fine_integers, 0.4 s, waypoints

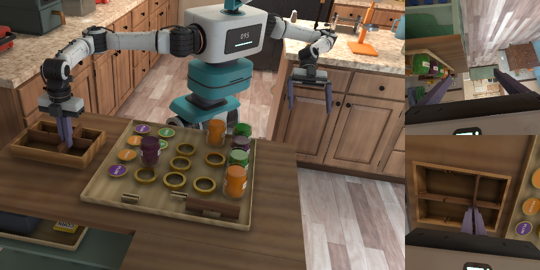R 51 -710 948, 0 -1 -100, 80 61 0, 4. L 477 36 1049, 60 -64 -47, 73 68 0, 128. Base. Camera 1033 -1052 1636, -60 59 -54, 66 74 8
5084,-70970,94839,13928,28142,-89,413,47707,3574,104857,8311,19281,-5037,12800,0,0,0

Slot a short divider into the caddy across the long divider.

5090,-70971,93886,13928,28152,-101,13,47685,3583,104911,8315,19272,-5034,12800,-8,0,-1
